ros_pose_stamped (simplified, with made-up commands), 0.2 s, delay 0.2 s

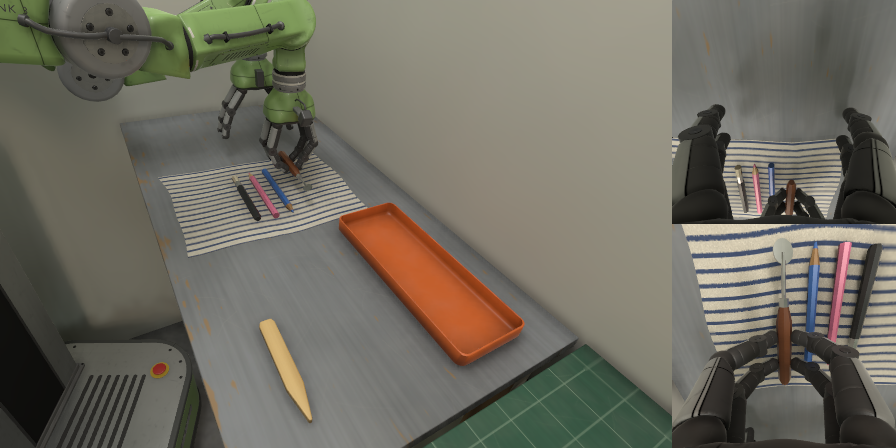R 484 221 48, 0 -1 -100, -91 -40 0, 12, tips 18 -13 146, 18 15 146, -18 14 146, -18 -14 146. L 405 361 58, 0 0 -100, 92 40 0, 126, tips 18 74 147, 18 -74 147, -18 -74 146, -18 74 146. Base. Camera 506 -495 448, 9 79 -61, 100 -6 7
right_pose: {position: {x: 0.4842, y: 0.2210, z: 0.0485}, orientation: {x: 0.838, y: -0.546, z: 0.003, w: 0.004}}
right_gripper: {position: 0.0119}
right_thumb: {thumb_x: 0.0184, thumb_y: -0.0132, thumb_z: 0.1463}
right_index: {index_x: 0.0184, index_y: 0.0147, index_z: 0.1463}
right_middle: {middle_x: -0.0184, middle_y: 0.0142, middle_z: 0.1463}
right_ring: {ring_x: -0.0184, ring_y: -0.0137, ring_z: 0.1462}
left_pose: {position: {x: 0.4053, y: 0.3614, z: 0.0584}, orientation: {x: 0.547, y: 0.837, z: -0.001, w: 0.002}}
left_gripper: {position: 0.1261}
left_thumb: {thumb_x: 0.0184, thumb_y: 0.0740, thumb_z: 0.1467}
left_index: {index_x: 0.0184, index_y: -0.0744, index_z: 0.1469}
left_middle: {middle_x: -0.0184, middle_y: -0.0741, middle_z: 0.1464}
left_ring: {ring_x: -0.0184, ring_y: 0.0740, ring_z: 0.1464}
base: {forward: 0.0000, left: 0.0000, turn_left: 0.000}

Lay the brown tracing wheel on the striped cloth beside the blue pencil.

right_pose: {position: {x: 0.4856, y: 0.2192, z: 0.0486}, orientation: {x: 0.838, y: -0.546, z: -0.001, w: -0.002}}
right_gripper: {position: 0.0000}
right_thumb: {thumb_x: 0.0184, thumb_y: -0.0046, thumb_z: 0.1429}
right_index: {index_x: 0.0184, index_y: 0.0011, index_z: 0.1411}
right_middle: {middle_x: -0.0184, middle_y: 0.0012, middle_z: 0.1414}
right_ring: {ring_x: -0.0184, ring_y: -0.0013, ring_z: 0.1412}
left_pose: {position: {x: 0.4053, y: 0.3604, z: 0.0589}, orientation: {x: 0.547, y: 0.837, z: -0.001, w: 0.002}}
left_thumb: {thumb_x: 0.0184, thumb_y: 0.0731, thumb_z: 0.1468}
left_index: {index_x: 0.0184, index_y: -0.0743, index_z: 0.1470}
left_middle: {middle_x: -0.0184, middle_y: -0.0743, middle_z: 0.1463}
left_ring: {ring_x: -0.0184, ring_y: 0.0742, ring_z: 0.1472}
base: {forward: -0.0001, left: -0.0001, turn_left: 0.000}
